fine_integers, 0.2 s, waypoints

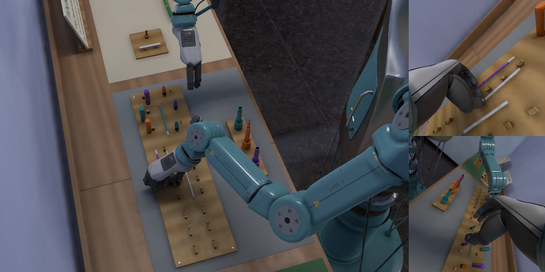R 545 -28 146, 0 0 -100, -37 93 0, 45, tips 15 17 124, 21 77 125, 4 77 125. L 547 224 -5, 0 0 -100, -84 -55 0, 6, tips 17 -32 106, 18 -62 107, 6 -44 74. Base. Camera 285 791 1097, 15 -55 -82, -96 -27 0
54483,-2835,14597,-5969,30838,-29,4532,1473,1660,12438,2109,7689,12536,402,7695,12528,54744,22384,-469,27607,-14948,-21,582,1719,-3220,10601,1798,-6227,10740,644,-4375,7428,0,0,0

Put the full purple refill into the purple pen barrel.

54493,-2807,14583,-5971,30844,-27,4536,1484,1669,12440,2080,7725,12511,408,7663,12526,54697,22367,-702,27609,-14947,-57,283,1718,-3520,10601,1798,-5928,10741,642,-4383,7448,1,1,-5
